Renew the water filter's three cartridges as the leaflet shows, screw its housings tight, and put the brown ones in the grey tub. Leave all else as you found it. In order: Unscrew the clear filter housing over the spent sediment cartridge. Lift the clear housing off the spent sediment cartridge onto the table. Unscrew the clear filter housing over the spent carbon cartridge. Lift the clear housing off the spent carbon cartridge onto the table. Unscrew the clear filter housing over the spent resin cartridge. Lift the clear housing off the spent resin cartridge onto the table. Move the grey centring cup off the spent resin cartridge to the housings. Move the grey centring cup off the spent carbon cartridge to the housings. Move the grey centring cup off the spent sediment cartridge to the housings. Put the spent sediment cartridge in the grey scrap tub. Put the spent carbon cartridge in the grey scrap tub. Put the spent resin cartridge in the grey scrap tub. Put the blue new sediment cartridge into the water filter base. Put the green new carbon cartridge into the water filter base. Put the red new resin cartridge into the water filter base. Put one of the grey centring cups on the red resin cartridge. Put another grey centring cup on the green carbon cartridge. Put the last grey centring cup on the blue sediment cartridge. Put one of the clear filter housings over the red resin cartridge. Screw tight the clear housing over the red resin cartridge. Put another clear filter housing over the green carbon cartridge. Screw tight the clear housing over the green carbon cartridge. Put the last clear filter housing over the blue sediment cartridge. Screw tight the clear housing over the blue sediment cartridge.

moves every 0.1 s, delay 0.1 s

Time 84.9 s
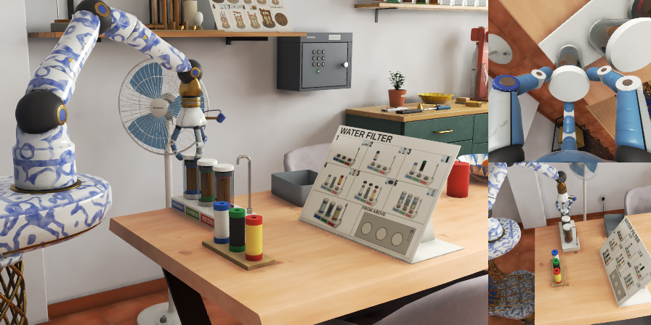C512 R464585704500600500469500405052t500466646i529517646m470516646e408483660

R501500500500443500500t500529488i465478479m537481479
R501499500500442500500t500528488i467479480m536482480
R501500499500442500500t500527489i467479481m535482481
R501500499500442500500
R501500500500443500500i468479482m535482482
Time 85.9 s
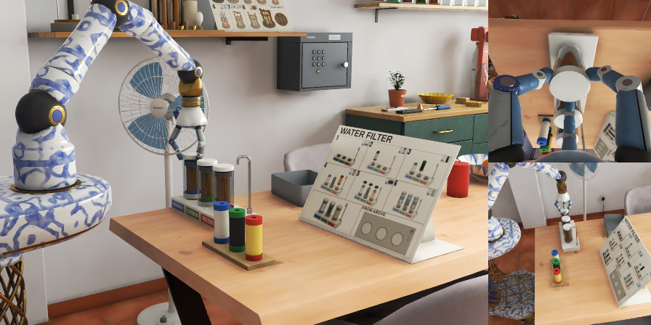C512 R464585704500600500595500531052t500466646i529517646m471516646e421479650

R500500500500442500500
R500500499500442501500
R501500499500443501500t500527489i466480481m534482482
R501500499499443500500
R500500499499443500500
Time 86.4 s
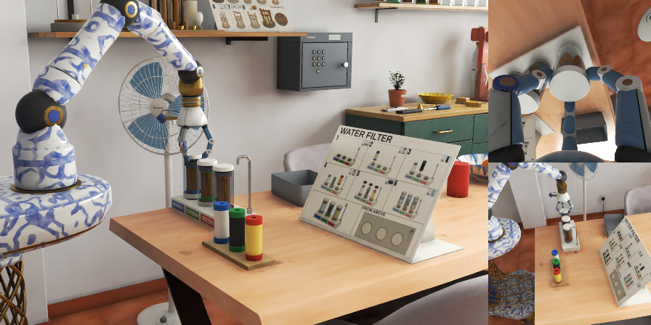C512 R464584704500600500515500599052t500466645i530517646m471517645e428479645

R500500499500443501500
R501500499500443501500
R501500499499442500500
R501501499499443500500i467480482m533482483
R501501499499443500500
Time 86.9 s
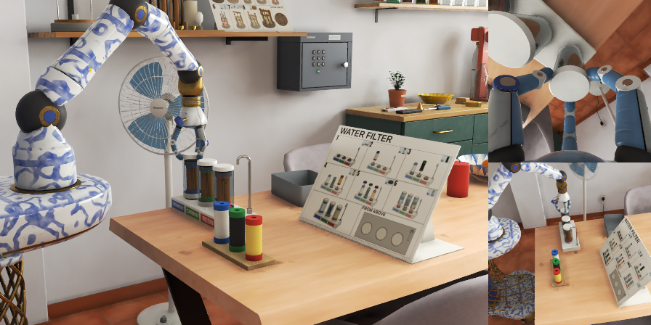C512 R464584704500600500419500558052t500466645i530517646m471517645e434481640

R501500499500443500500
R501501499500443500500t500525490m532482483
R501501499499442500500
R501501499499442500500i468480482
R501501499500443500500
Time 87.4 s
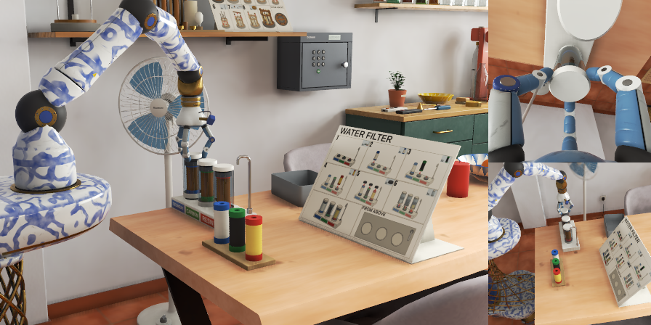C512 R464584704500600500411500454052t500466645i529517646m471517646e442484635

R501501499500447500500
R501501499500467499500
R501501499500489499500
hold
hold
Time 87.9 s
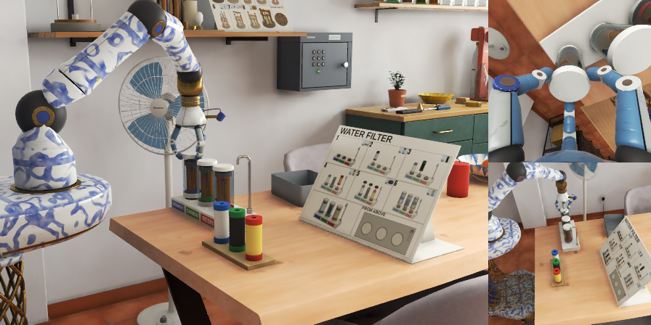C512 R464584704500600500456501410052t500466645i529517646m471517646e445486632

Rt500513496i483489494m518491494
Rt500499500i499500500m501500500
Ri501500500m499500500
R501501500500502500500t500499500i501501500m499500500
R501501500500504500500t500499500i502501500m500501500
R500501500500508500500t500498500i502501500m499501500
R500501500500527500500t500494500i505503500m496502500
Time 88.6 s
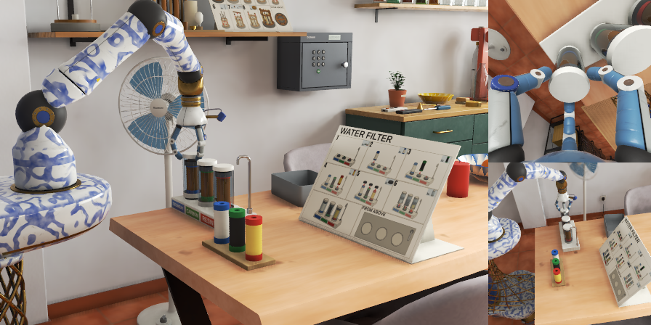C512 R465584704500600501452501412058t500463646i531519646m467519646e445486633

R500501500500547500500i505502500m495502500
R499500500500556500500t500496501
R499500500500557500500m498501501
R500500500500557500500
R500500500500557500500
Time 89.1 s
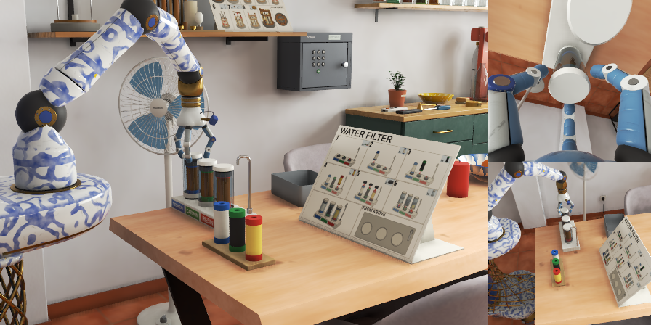C512 R464585704500600500401500485069t500458647i536521646m463521646e438482637

R500500500500558499500m501500500
R500500500500557499500
R500500500500557500500
R500500500500557500500
R500500500500557500500
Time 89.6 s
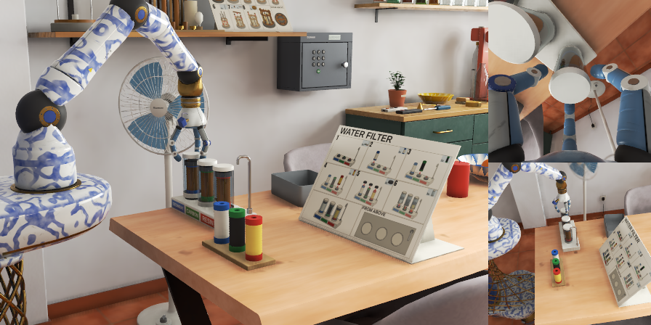C512 R464585704500600500442500582068t500458647i536521646m463521647e431480643

R500500500500557500500
R500500500500556500500
R500500500500556500500
R500500500501557500500
R500500500501558500500
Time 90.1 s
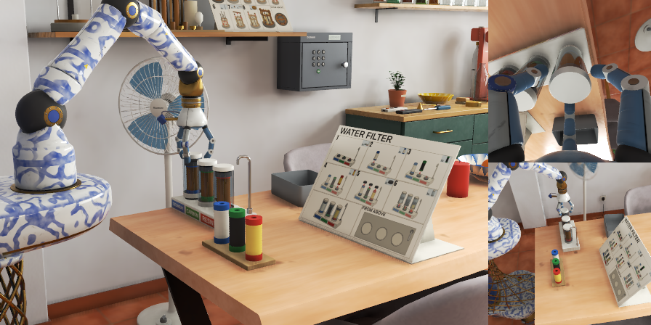C512 R464585704499600500546501589068t500458647i536521646m463521647e424479647

R500500499500557500500
R500500500500556500500
R500500500500557500500
R500500499500557500500
R500500499500557499500
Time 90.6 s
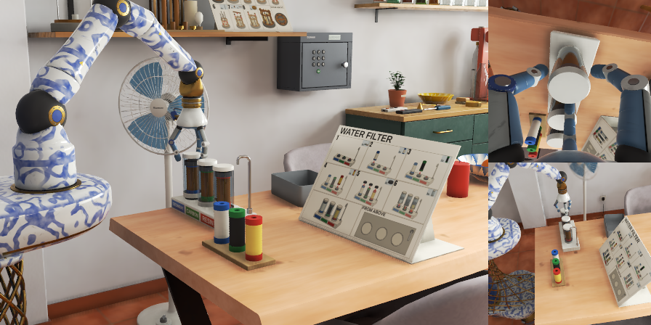C512 R465585704499600500600501499068t500458647i536521646m463521647e418480652

R500500500500557499500
R500501500500557500500
R500501500500557500500
R500500500500557500500
R499500500500557500500
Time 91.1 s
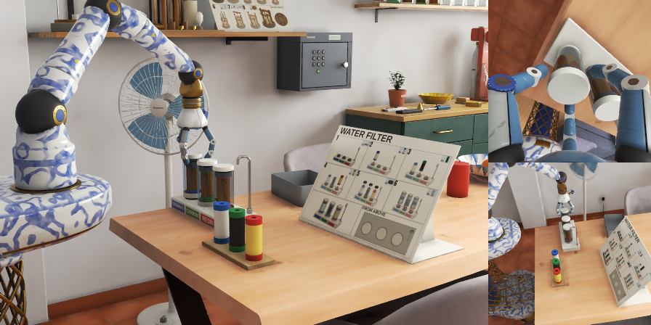C512 R465585704500600500545501411068t500458647i536521646m463521647e411481658

R500500500500557500500
R500500500500557499500
R500500500500557499500
R499500500500553500500
R500500500500533500500
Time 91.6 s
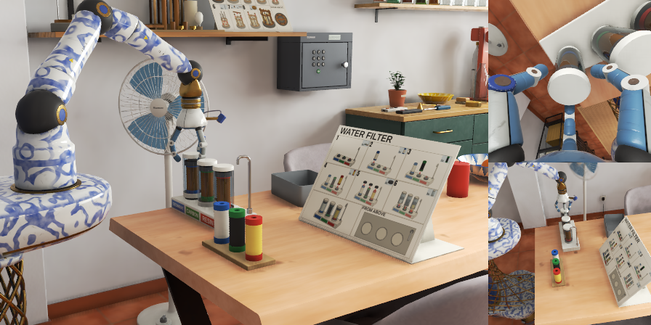C512 R464586704500600501442501419068t500458647i536521646m463521647e404485663

hold
hold
hold
Rt500506500i496498501m505497500
Rt500511500i491495501m510494500
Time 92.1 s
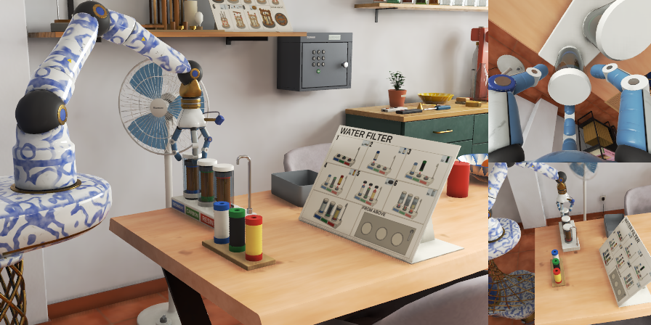C512 R465586704501600500427501431067t500459647i536520646m464521647e404485664

Rt500505499i494497499m506496499
R500500500500499500500t500516495i480488493m520488493
Rt500526489i468482483m533481483
R500499500500495500500t500533485i461478476m540477475
R500499500500475500500i462478476
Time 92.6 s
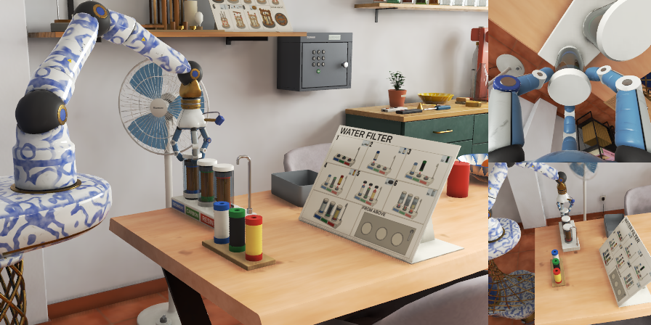C512 R465586704500600500430500429052t500467646i528517646m470517646e404485664

R500499500500454500500
R500499499500444500500t500531486i463478477
R500499499500443500500t500530486i464479477m539477476
R500499499500442500500i464479478m538478476
R500499499499442500500
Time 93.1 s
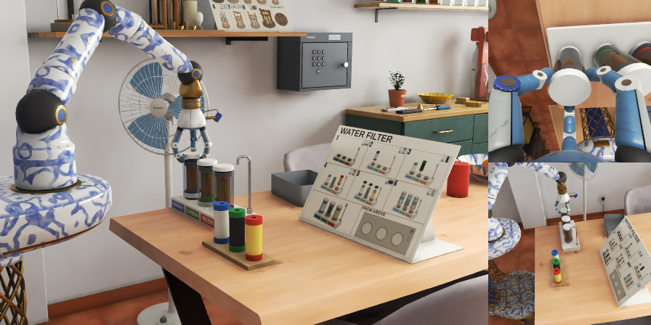C512 R465586704500600501523501403051t500467645i528516646m470517646e411482658

R500499499499443500500
R500499499500443500500
R501499499500442501500
R501499499500443501500
R501499499500443500500
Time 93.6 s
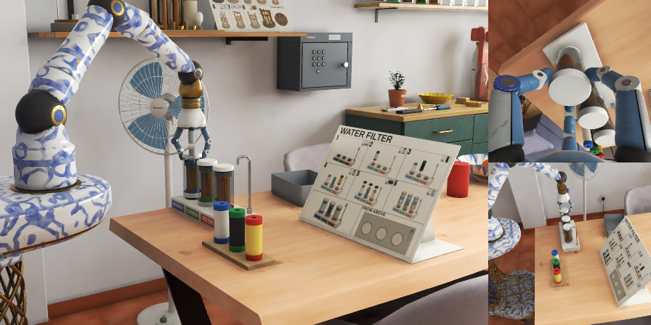C512 R464586704499600500597501476051t500467645i528516646m470517646e417480653

R501499499500443500500
R501499499499443500500
R501499499499443500500
R501499499500442500500
R502499499500443500500
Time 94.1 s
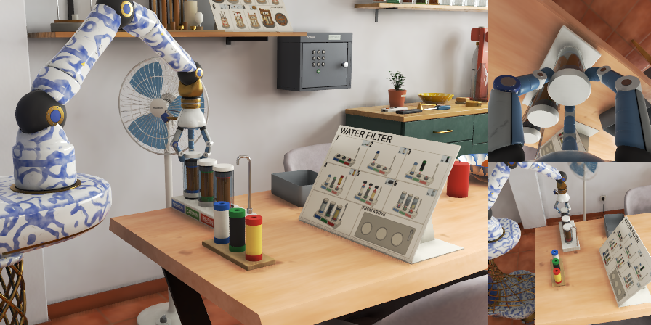C512 R464585704500600500565500576051t500467645i528516646m470517646e424479648

R502499499500443500500
R502499500500443500500
R501499500499443500500m537477477
R501499500499443500500
R501500500500442500500
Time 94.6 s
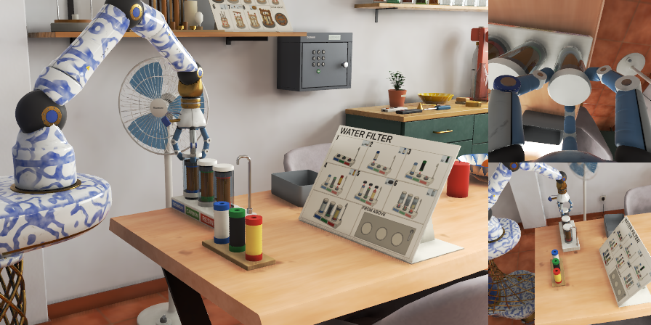C512 R464585704500600499462501592051t500467645i529516646m470517646e431480643

R501500500500442500500
R501500500500443500500
R501500500500443500500
R501500500500443500500
R501500500500443500500m538476476
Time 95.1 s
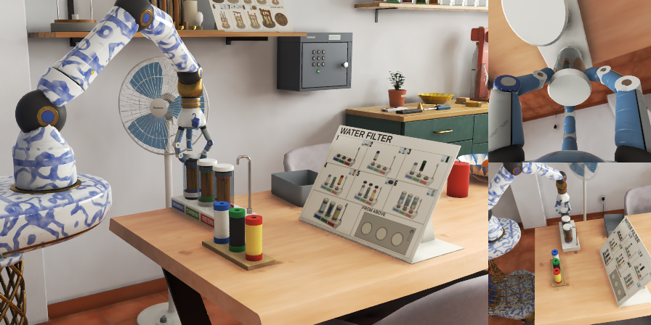C512 R464585704500600500400500507051t500467645i528517646m470518646e437482638

R501500500500443500500
R500500500499443500500
R500500500500442500500
R500499499500447500500
R500496499500467500500
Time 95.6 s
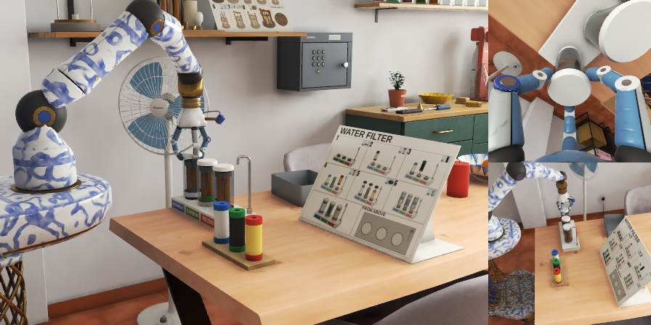C512 R465585704500600500447500415051t500467645i528517646m470517646e445486633

R500493500500489500500
hold
R499498500
hold
hold
R500492500
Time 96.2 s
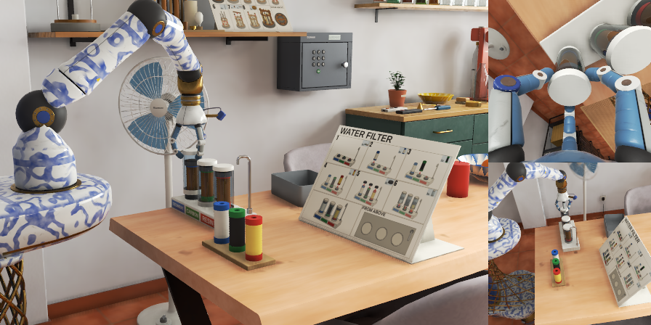C512 R464583704500600500455500411051t500467645i528517646m470517646e445486632

R500483500
R500472499
R500463499
R500453500
R500447500500502500500
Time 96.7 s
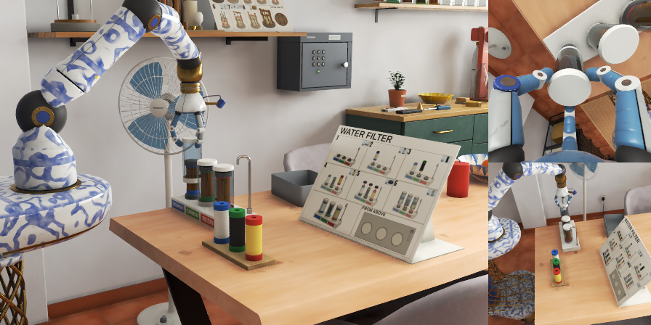C512 R464569704501600500455501411051t500467645i528517646m470517646e440480629

R498453497500514500500
R495465492499528501500
R488483484500540501500
R482499477500549500500
R481511474500554500500
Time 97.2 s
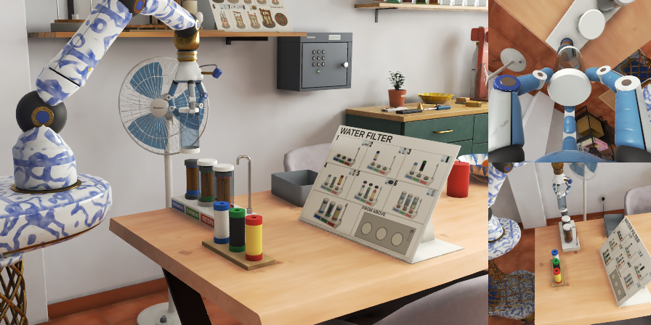C512 R461551699500600501419501442051t500467645i528516646m470517646e429470624

R483520476500556500500
R486527481499557500500
R488532485500557501500
R491533486500556500500
R491533486500557500500
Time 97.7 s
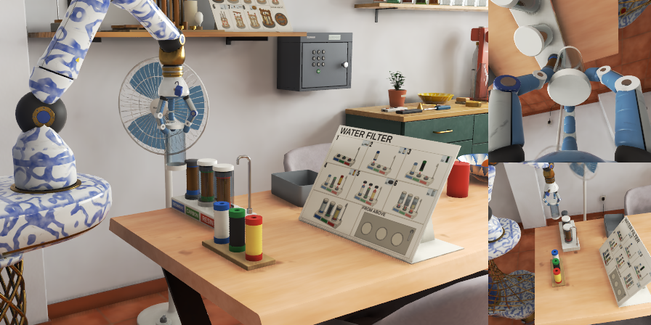C512 R452565688500600500410500544051t500467645i528517646m470517646e420465623

R491533488500556500500
R491534489500556500500
R492535490500557500500i464478478m537475476
R494534491500554500500
R496532494500539500500
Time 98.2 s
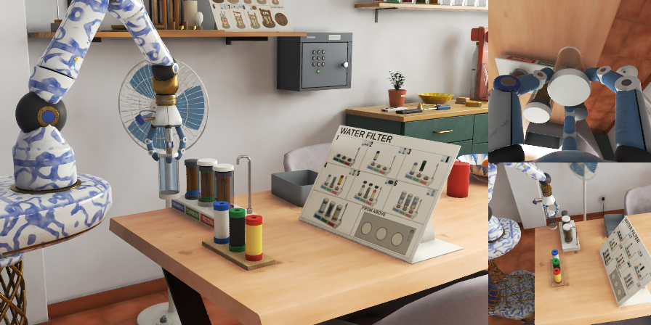C512 R448585681500600499497501600051t500467645i528516646m470517646e420467630

R498528498500522500500
R500520500501510499500
R500513500
R499507499500500500500
hold
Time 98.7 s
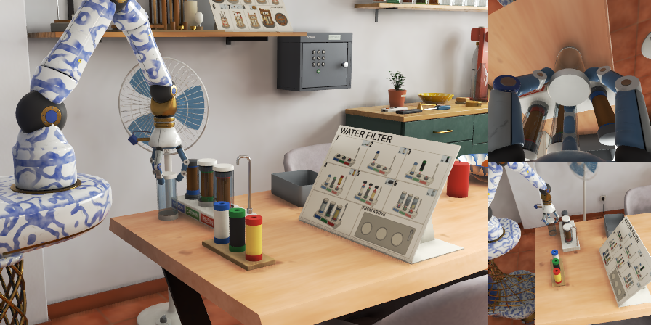C512 R447597680500600500528500596051t500467645i528516645m469517646e422471635

hold
Rt500516495i481488492m521486491
R500502500500499500500t500501500i499500500m501500500
Rt500499500i501500500m499500500
R499502500500499500500t500499500i501500500m499501500
Rt500498500i501500500
R500500500500499500500t500498500i502501500m499501500
R500493500t500493500i508504500m496503500
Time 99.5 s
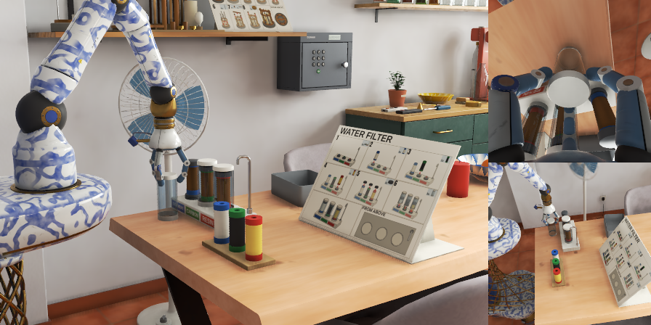C512 R447597680500600500527500596057t500464646i530518646m466518646e422471636

R500486500500499500500m495504501
R500478499t500495501i506503501m497503501
R500474499500504500500
R501476500500523501500
R502480501500542501500
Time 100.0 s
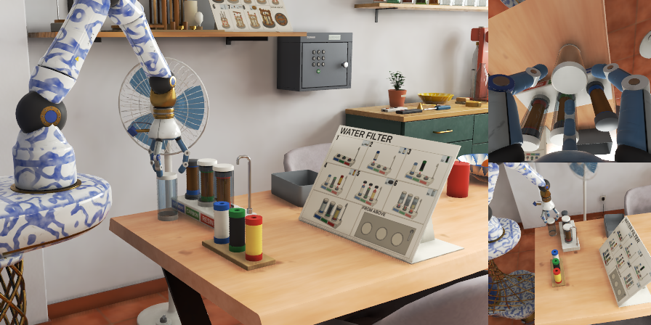C512 R447587680500600500533500594071t500457646i538522647m462522647e417466630

R505482501500553500500
R508484501500556500500
R512487502500556500500
R516490503500556500500
R517493502500556500500
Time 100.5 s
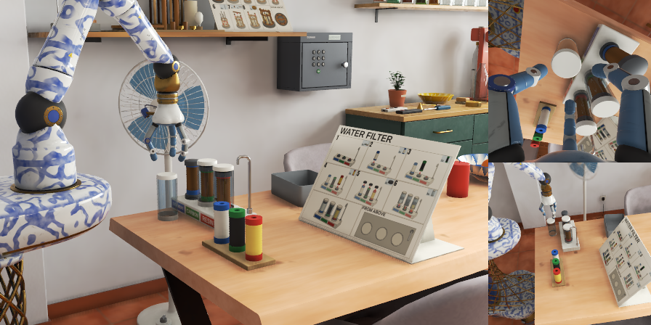C512 R452578681500600500598500522071t500457647i538522647m463522647e412465631

R517494502500557500500
R518495503500556500500
R518497503500556499500
R518497503500556499500
R518497503500556499500
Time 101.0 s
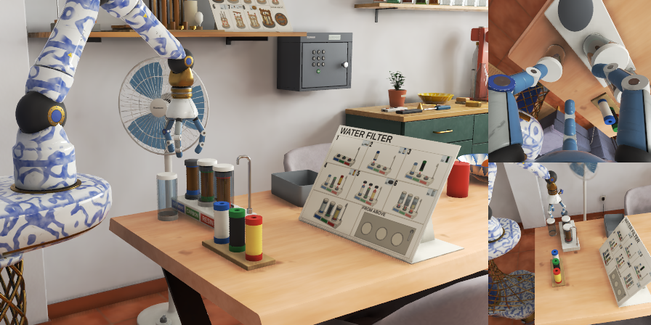C512 R462576683500600500565500424071t500457647i538522647m463522647e412467637

R518498502500556500500
R518498503500556500500
R518498503500556499500
R518499503500556499500
R517502503500556499500
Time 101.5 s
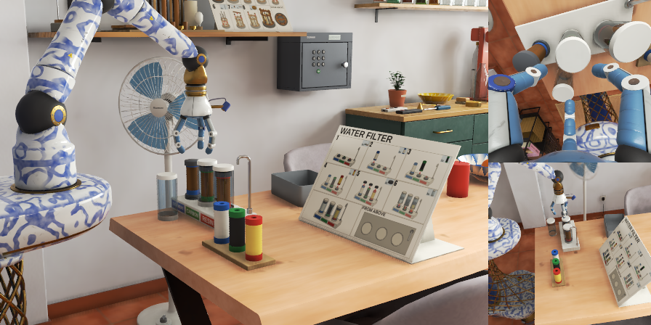C512 R472574684500600500463500407071t500457647i538522647m463522647e413472646

R515504502500552499500
R509503502500532500500e498509513
R503500500500511500500e498504507
hold
R500500500
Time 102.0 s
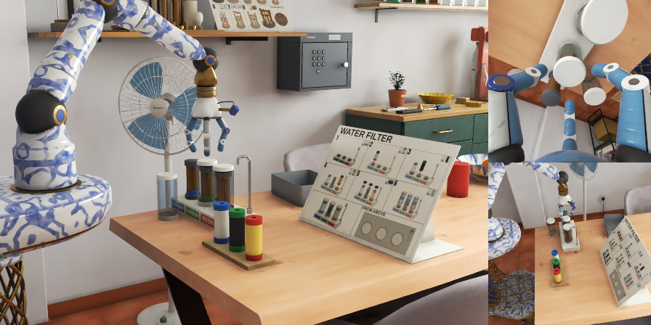C512 R477576685500600500416500446071t500457647i538522647m463522647e413476651

R500502500
R500513500e498506508
R499524500e497513516
R499524501e496513516
R500516500501500499500e498509510
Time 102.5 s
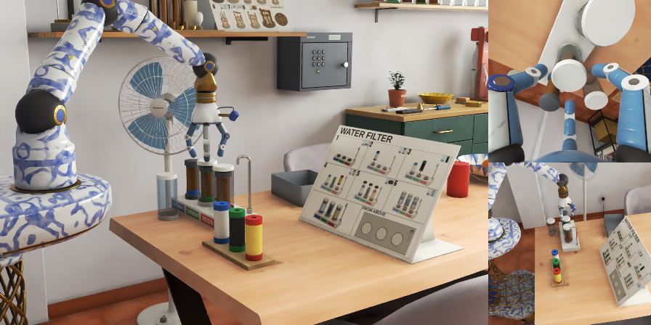C512 R477583685500600500416500445071t500457647i538522647m463522647e412481657

R500508499
hold
hold
hold
Rt500506500i495497500m505497500
R500500500500499500500t500511500i490494500m510494500
